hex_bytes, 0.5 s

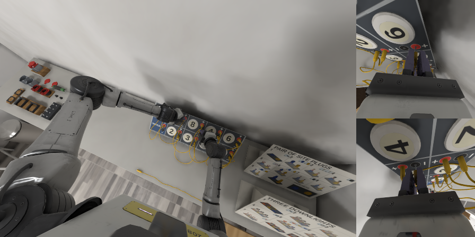R 149 746 193, -22 68 70, -30 64 -71, 11. L 24 720 280, 52 83 20, 72 -56 41, 11. Base. Head 20 69. Camera 913, 0 93 36, 100 0 0

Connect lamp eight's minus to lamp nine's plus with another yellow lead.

82E80185A7F480C7F8FFC82F7FA858800800800FFF800800800800800
